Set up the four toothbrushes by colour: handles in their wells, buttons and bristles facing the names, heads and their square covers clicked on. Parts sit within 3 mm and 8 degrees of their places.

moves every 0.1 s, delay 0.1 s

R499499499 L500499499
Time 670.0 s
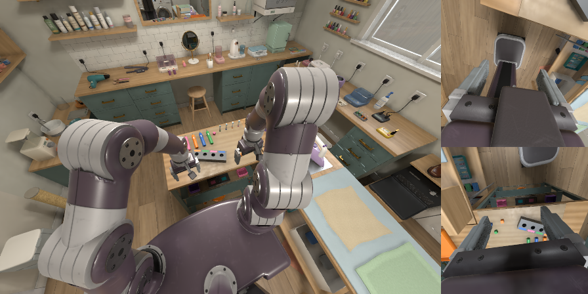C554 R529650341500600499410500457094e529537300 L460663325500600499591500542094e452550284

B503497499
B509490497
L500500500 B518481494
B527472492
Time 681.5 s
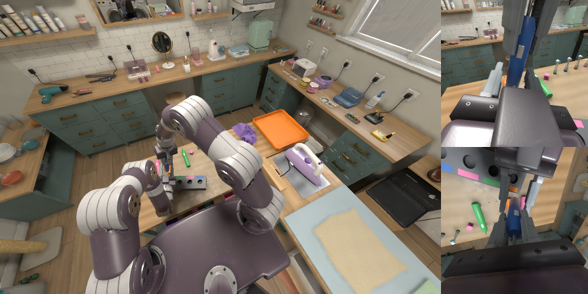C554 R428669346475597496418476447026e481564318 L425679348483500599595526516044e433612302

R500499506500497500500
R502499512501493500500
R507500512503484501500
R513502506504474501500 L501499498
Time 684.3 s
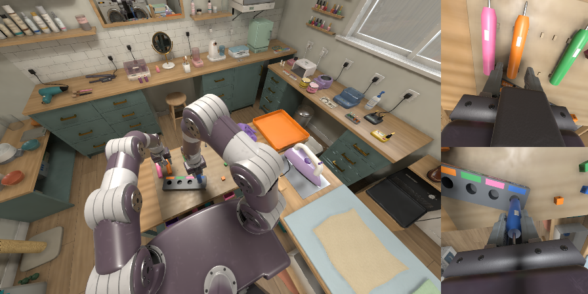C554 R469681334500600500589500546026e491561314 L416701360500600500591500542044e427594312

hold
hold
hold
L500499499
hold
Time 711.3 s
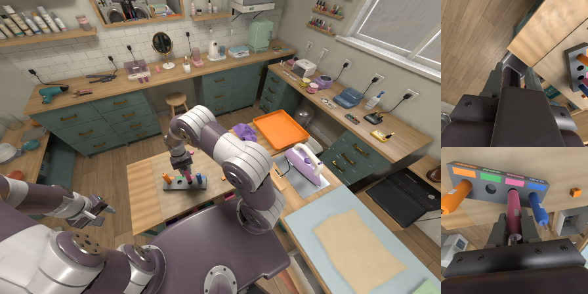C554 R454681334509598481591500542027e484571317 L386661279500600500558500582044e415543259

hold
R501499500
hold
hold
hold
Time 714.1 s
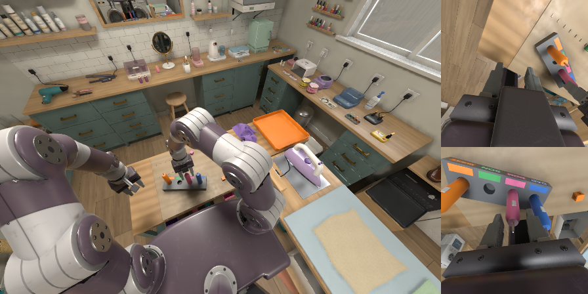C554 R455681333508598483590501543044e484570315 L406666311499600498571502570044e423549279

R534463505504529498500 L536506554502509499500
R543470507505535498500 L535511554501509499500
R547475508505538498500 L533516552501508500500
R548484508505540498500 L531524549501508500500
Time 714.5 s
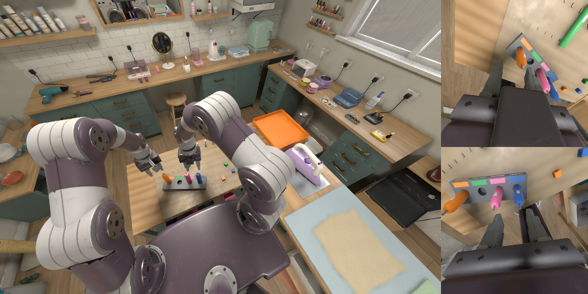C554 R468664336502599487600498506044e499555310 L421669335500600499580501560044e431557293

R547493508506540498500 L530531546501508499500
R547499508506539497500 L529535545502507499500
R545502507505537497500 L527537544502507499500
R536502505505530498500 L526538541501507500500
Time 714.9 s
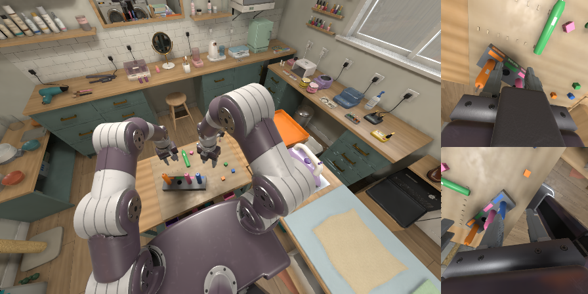C554 R485660339498600494589499455044e512548305 L432680353500600498586501552044e437575308

R525502503503521498500 L523538536501506500500
R513501501502511498500 L516532525502504499500
R503500500501503499500 L508524513502503499500
L503512504
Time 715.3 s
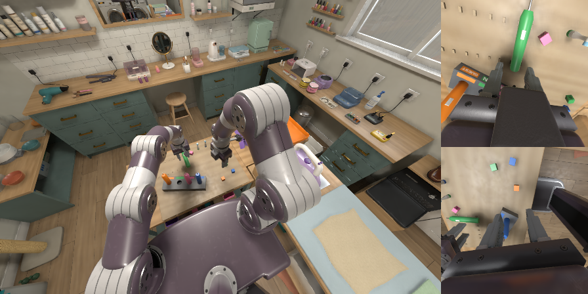C554 R499661341499600500565501424044e516547304 L442698371500600498590501543044e442598316

L500503500
hold
hold
hold
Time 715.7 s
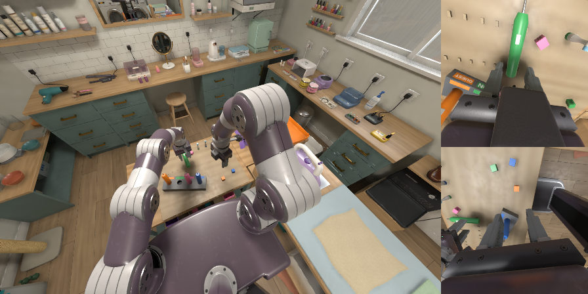C554 R499661342500600500565500424044e517547304 L443702372500600499591500542044e443602317

R500499499
L499499499
hold
L499499499
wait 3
L499509498
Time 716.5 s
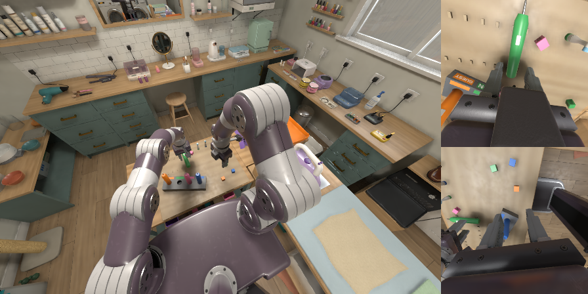C554 R499661342500600500565500424044e517547304 L443702372500600500591500542044e443602317

L499519498
L499526499
L499528499
L500522498
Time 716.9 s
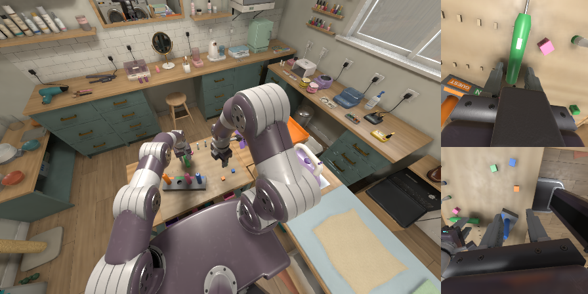C554 R499661342500600500565500424044e517547304 L443707372500600499591500542044e443609318

L500511499501500501460
L500503499501500501460
L500500499501500500471
hold
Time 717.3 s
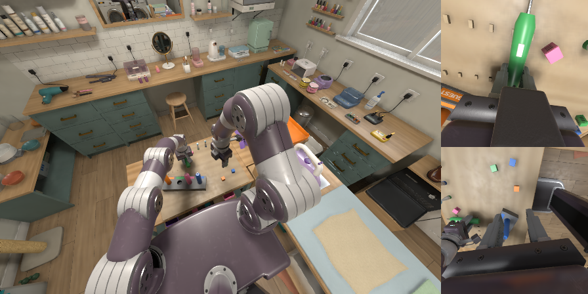C554 R499661342500600500565500424044e517547304 L443715372499600500591501542026e443615317

R501499500
R508496506500501500500
R515493513500503500500
R517491520499511501500
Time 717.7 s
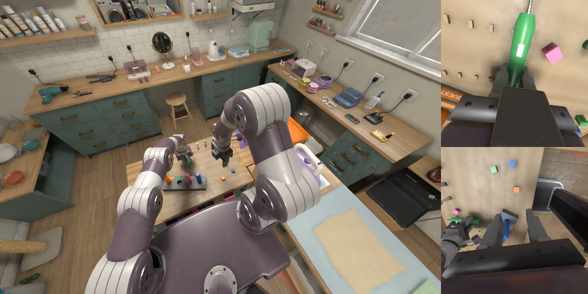C554 R501661343500600500564500423044e517547304 L443715372500600500591500542026e443615318

R515490523498521501500
R509491523497530501500
R502492521496536502500 L500498499
R499493520496538503500 L501491499
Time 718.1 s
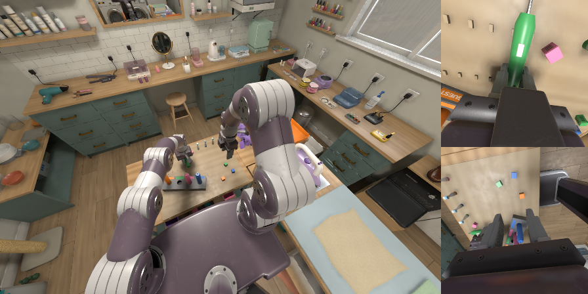C554 R507657353497600497539499408044e520548309 L443715372500600500591500542026e443615317

R499493519496538503500 L504482500502502500500
R499493519496538502500 L514474503507509500500
R499493519496539502500 L525470509515516501500
R499493520497539503500 L525470517525516501500
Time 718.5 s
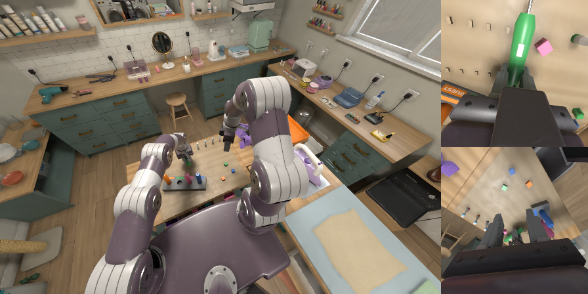C554 R506655361492599494489493401044e522549315 L445711372500600503592499539026e445606317

R499493521497538503500 L520471523533511500500
R498493520496538503500 L512471526537506498500
R498493521496539503500 L506469527539503498500
R498493521496539503500 L512469525539505499500
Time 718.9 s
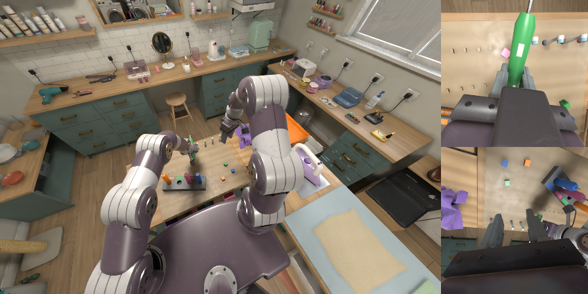C554 R506652371485599495436486424044e522551321 L454698381503591542598489517026e448591312

R499493521497539503500 L524470521537510503500
R500493521497538503500 L543474513532516509500
R500493521496538503500 L558478505528520514500
R500493522496538503500 L565482499526522517500
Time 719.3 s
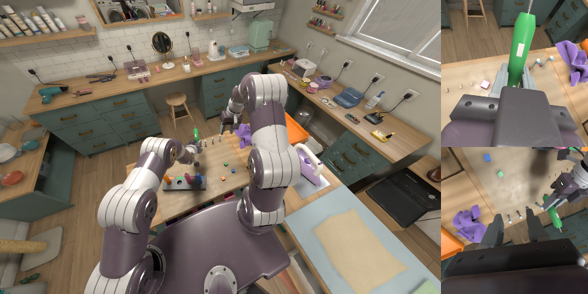C554 R506649382478598501404479481044e524553324 L466684392512551585599489493026e454594310

R499493520497537503500 L564484495524520517500
R499494515497529502500 L550488493518515513500
R499496509498519501500 L533491494513510508500
R499497504500510500500 L517495497507506504500
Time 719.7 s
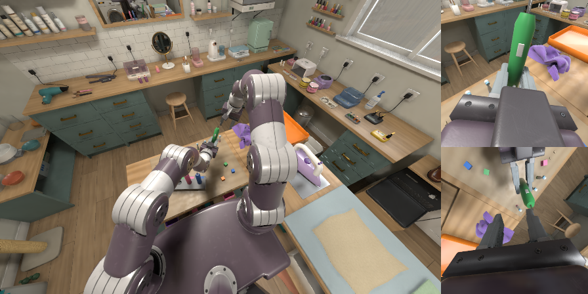C554 R505647391477597506409476533044e524554328 L491678391528525593592519467026e465601308

hold
hold
hold
hold
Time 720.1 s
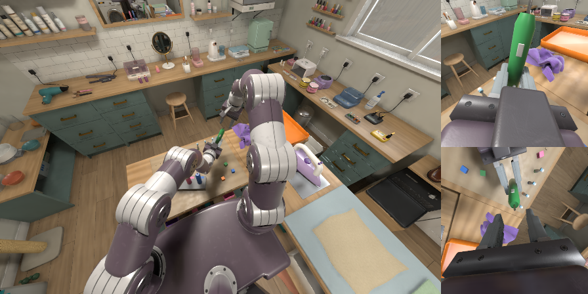C554 R505646392478597508412476542044e524554328 L496677390532521592590525463026e467603308

hold
R499499498 L500498498501500500500
hold
hold
L499499499
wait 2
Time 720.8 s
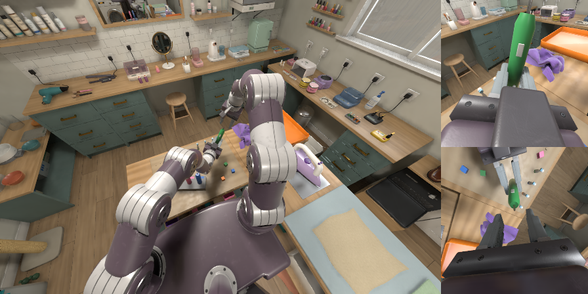C554 R505646392477597508412476541044e524554328 L496677390532520592590525463026e467603308

R496506498
R493515497
R490526496
R488533495500501501500
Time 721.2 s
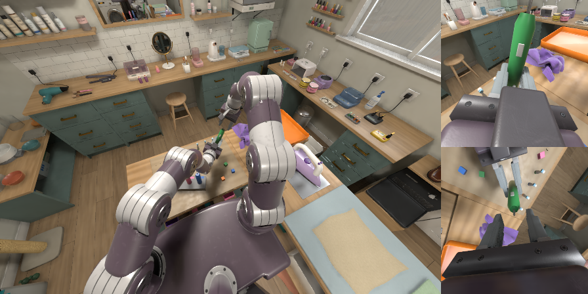C554 R503651392478597508412476541044e523556329 L496677390532520592590525463026e467603308

R488532495
R491526495500500500500
R494515496
R497507497500500500460
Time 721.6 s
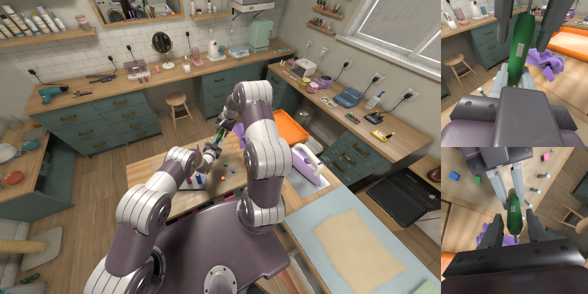C554 R499664390477597508413476542044e520562333 L496677390532520592590525463026e467603308

R499502498500500500460
R499500498501500500460
R499499498501500500490
R499499498500500500490
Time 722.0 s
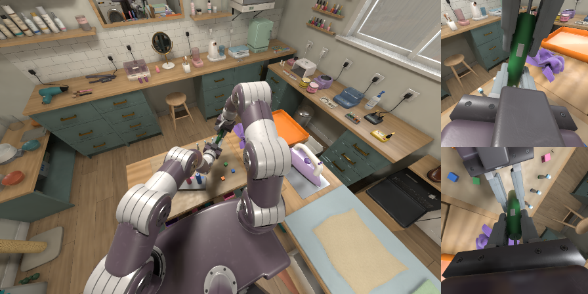C554 R499666390477597508412476542026e520563334 L496677390532520593589525463026e467603308

R500499499500500500490
R500499499 L500498499500500500518
hold
hold
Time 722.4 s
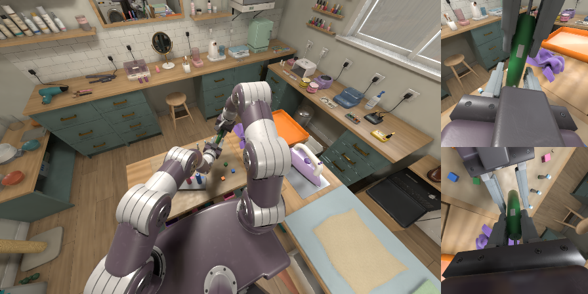C554 R499666390477597508412476542026e520563334 L496677391532520593589526463044e467603308

R499498498
hold
hold
L499499497
L495497488
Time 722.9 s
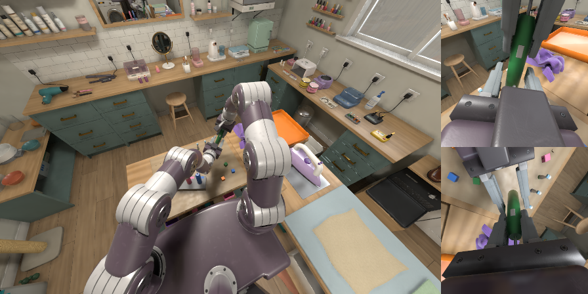C554 R499666390477597508412476542026e520563334 L496677390532520592590525463044e467603308

R500497499 L490492479500499500500
R499493501501497500500 L481484473499498500500
R497490502501493500500 L471474473499496500500
R490492497502484500500 L460467482498494500500
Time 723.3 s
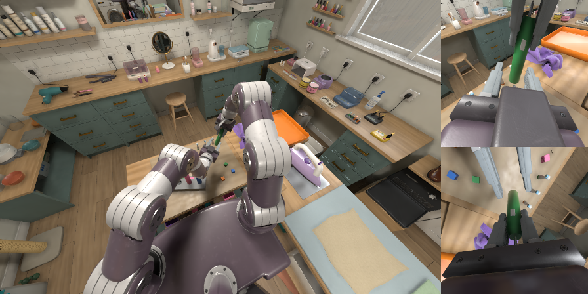C554 R498664391477597508411476539026e520563334 L490672381530521593590525465044e465596306

R483496490504474499500 L451465492498491501500
R477501483504467499500 L443469495497489501500
R474504478504464499500 L439475492496488501500
R474505477505463500500 L437480488496487500500
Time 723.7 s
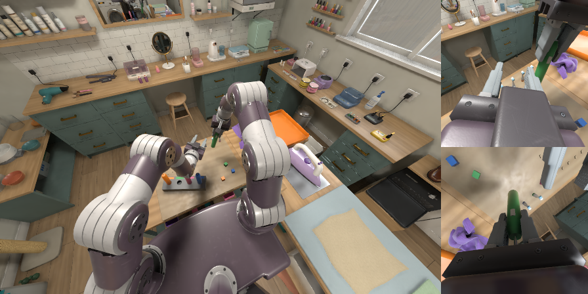C554 R491664386476597502403476498026e517563333 L468658377517526595594525476044e456580301

R474506477505462500500 L436484485497487500500
R475506477504462500500 L437488482497486500500
R475506477504463499500 L437492478496486500500
R475506477505463499500 L437495474495486500500
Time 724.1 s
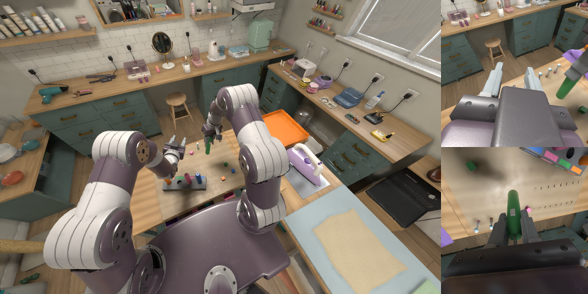C554 R480667377477597495420478444026e511564331 L441652371499531595597524493044e444569296

R475506477505462500500 L438497470495485500500
R475505478504463500500 L440500466496484500500
R475506478504463500500 L443502463496484499500
R475506478504463501500 L446504460495485499500
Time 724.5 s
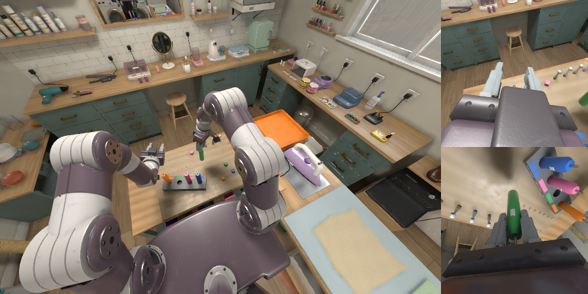C554 R469670367482598490464484408026e504565329 L415652358479537590596524513044e433564289

R475506478503463502500 L448506457495484499500
R475506477502463503500 L451508453495483499500
R476506477501462504500 L454509450496483498500
R476505478501462504500 L458510447496483498500
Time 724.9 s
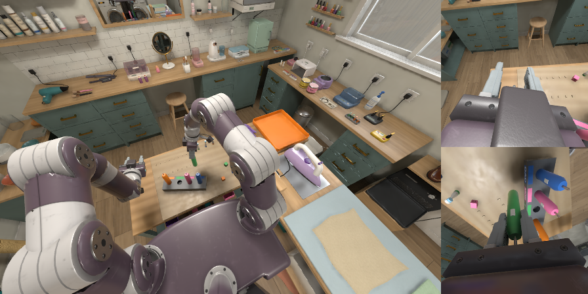C554 R458674358486598485520488403026e496568326 L394655339460544580592523533044e423561283

R476506478502463504500 L462511444495483498500
R476506478502463504500 L466513441495483497500
R476506479501463504500 L470513440496482497500
R477506478501463504500 L476513438496482497500
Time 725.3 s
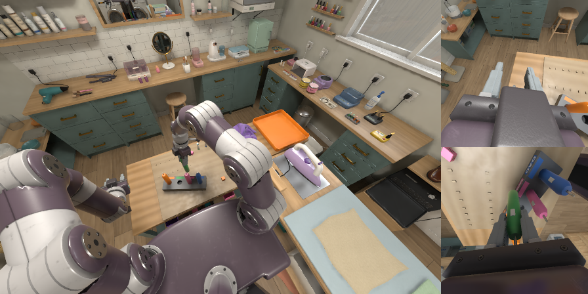C554 R447677348492598480571492430026e488572324 L378660315444551566582522553044e414561275

R480506477502463504500 L481513440496482496500
R487506475502463504500 L488510451497485497500
R494505474501465504500 L493506465497490498500
R499504479501473503500 L498503482498494499500
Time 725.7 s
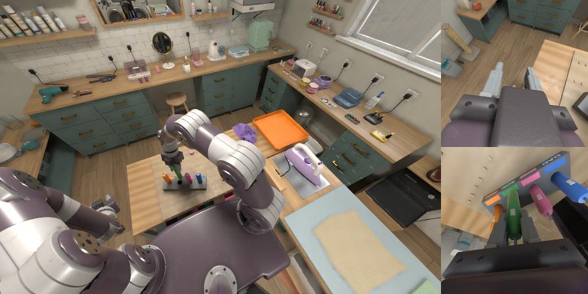C554 R439680338498598479598497479026e481576319 L371665293434557550570521569044e406563267

R501502485501481502500 L501501494
R502501492500490501500
hold
hold
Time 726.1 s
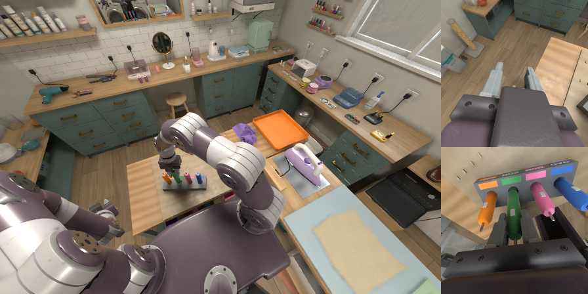C554 R439681333501598480600500503026e478576316 L370666290433558546567521571044e405563266

hold
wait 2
R503499500 Le498500501
L503498500
R502499500
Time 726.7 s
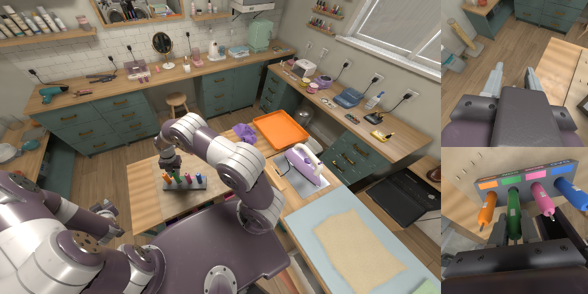C554 R439682333501598479600500503026e478576316 L370666290433558546567521571044e405564266

L502499499
hold
hold
R501501499
R501503500501500500500
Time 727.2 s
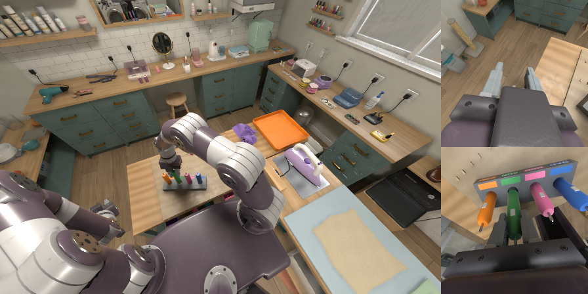C554 R439682333501598479600500503026e479576316 L370666290433558546567521571044e405564266

R502506500
R502510499
R501514499
R501516500
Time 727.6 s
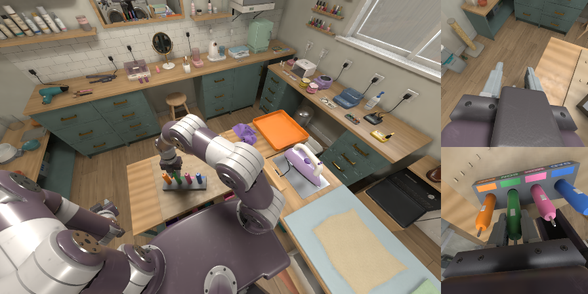C554 R439684333501598480600500503026e478578316 L370666290433558546567521571044e405564266

R501514500
R502510499
R502505499
R502501499500500500518
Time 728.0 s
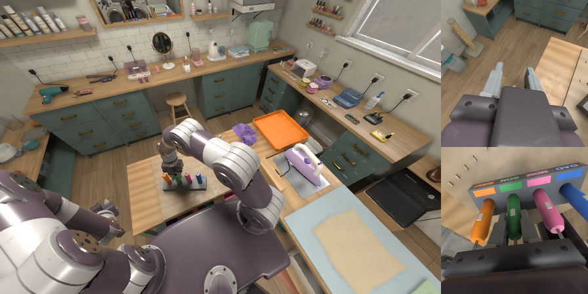C554 R439692333501598480600500503026e476583317 L370666290433558546567521571044e405564266

hold
R501500500
hold
R501498501
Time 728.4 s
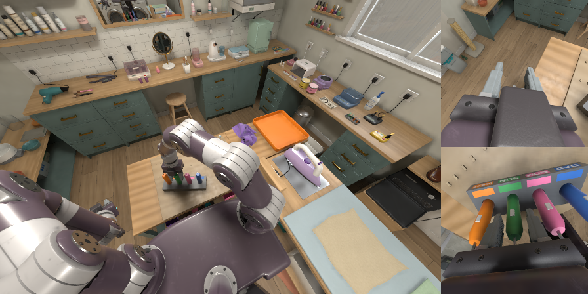C554 R439692333501598480600499503044e476583318 L370666290433558546567521571044e405564266

R502496510501500500500
R503493523
R510491538504501500500
R517490551508502500500
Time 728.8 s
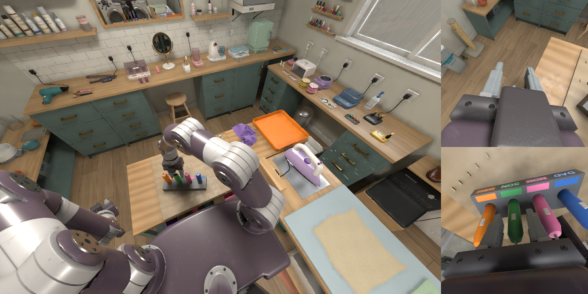C554 R440691338501598481600499503044e477584320 L370666290433558546567521571044e405564267

R525491556511503500500
R531492557514504500488
R533495556515504499500
R533499556515503499500
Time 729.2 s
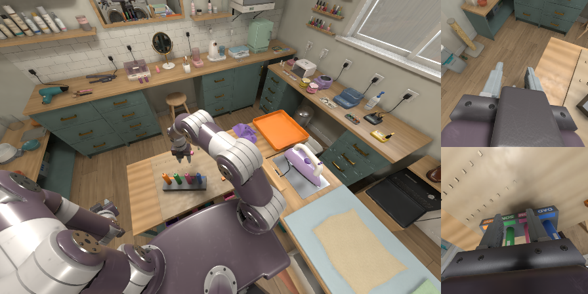C554 R447688358501600493600499499044e484582327 L370666290433558546567521571044e405564266

R532506556515503499500
R532513556515504499500
R531516554514504499500
R530516551514503499500
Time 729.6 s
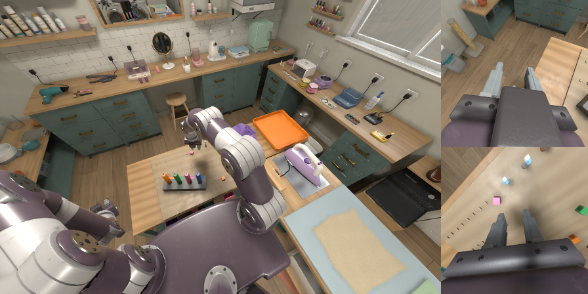C554 R462690386502599516600499493032e490586335 L370666290433558546567521571044e405564266

R524513540512502499500
R516508527508502500500
R508503513505501500500
R503501503
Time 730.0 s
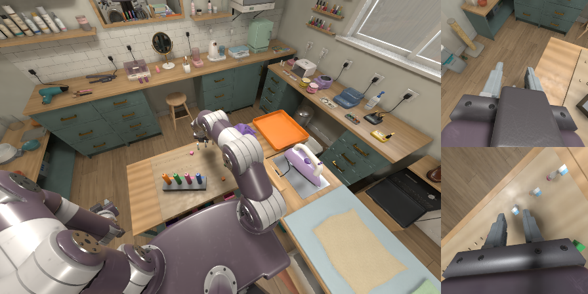C554 R472696402504595530599499490032e495594340 L370666290433558546567521571044e405564266

hold
hold
hold
hold
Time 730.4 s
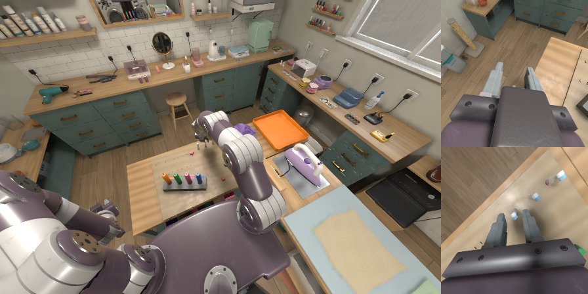C554 R473697405504595532599500489032e495595341 L370666290433558546567521571044e405564266

hold
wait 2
R500510499500499500500
R499522498
R499533497500499501500
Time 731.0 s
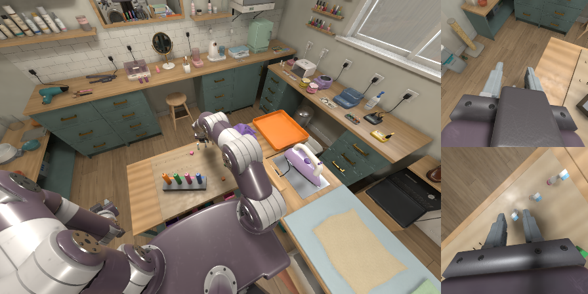C554 R472700405504595532599499490032e495596341 L370666290433558546567521571044e405564266

R500537498500499501500
R501528498
R501515499501500500468
R500505499
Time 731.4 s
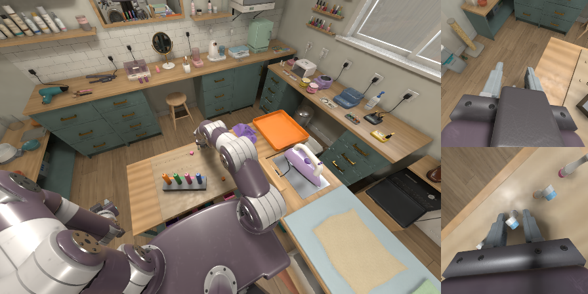C554 R472713404503595532600500491032e494608342 L370666290433558546567521571044e405564266

hold
hold
hold
hold
R501498499
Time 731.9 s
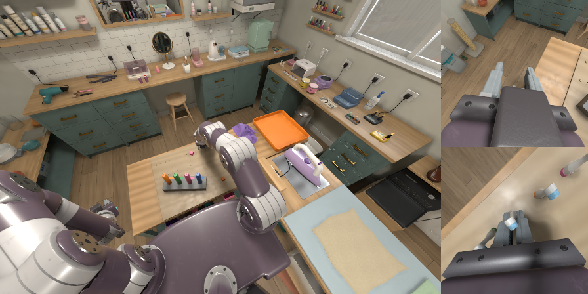C554 R472714404503594533600500491012e494610342 L370666290433558546567521571044e405564266

R501489499
R501479499
R501476497499502501500
R501478495498506501500
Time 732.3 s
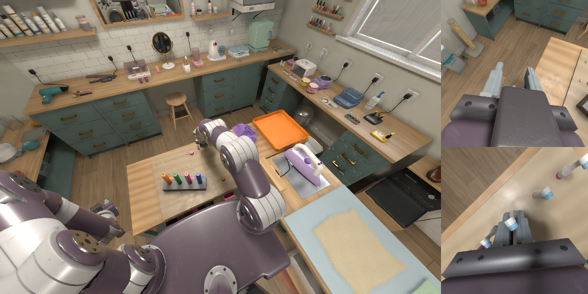C554 R472710404503594533600500491012e494605342 L370666290433558546567521571044e405564266

R501479489498515503500
R501479483497525505500
R501481478495533506500
R501485475494536507500e499487491
